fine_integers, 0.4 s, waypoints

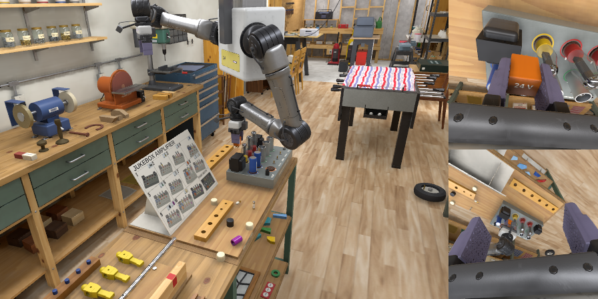R 415 -171 627, 0 0 -100, 0 -100 0, 94. L 54 -10 208, 0 -1 -100, -71 -70 0, 33. Base. Camera 624 1345 808, -32 -86 -41, -93 36 -2
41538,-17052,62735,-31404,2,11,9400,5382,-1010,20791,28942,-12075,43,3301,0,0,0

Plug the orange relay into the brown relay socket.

41541,-17028,62710,-31411,2,11,9400,-4407,7006,19744,28989,-12102,-5,0,-15,-8,0
